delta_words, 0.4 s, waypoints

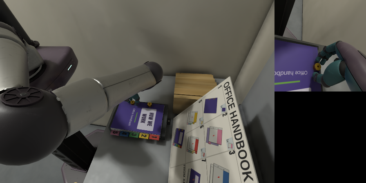R -90 518 430, 1 100 0, -75 0 66, 26, tips 15 26 124, 24 68 125, 7 67 125, -10 40 66, -22 39 59. Base. Camera 586, -10 72 68, 99 13 0

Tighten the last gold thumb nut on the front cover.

R left 1 down 1 away 2 ccw 61 close 1t499500500i500501500r500500500l500500500 B500500500
